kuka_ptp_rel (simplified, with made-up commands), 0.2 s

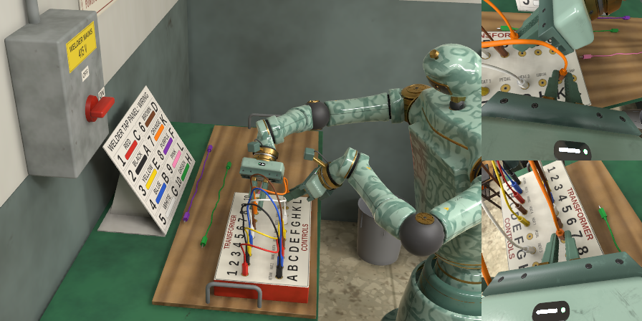R joints 95 19 -69 75 103 -68 5, 683 22 107, 32 65 -69, 90 -44 1, 14. L joints 102 31 -86 117 67 -72 77, 579 -7 109, 61 -48 -63, -62 -78 0, 14. Torso joints 184. Base. Camera 1003 1364 993, -18 -86 -48, -98 20 1

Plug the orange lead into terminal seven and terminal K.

R: PTP_REL {A1 -0.60, A2 -0.09, A3 -0.01, A4 -0.22, A5 -0.44, A6 0.46, A7 -0.52}
R: GRIP(0.0)
L: PTP_REL {A1 -0.61, A2 -0.03, A3 -0.18, A4 -0.23, A5 -0.80, A6 0.39, A7 -0.18}
L: GRIP(0.0)
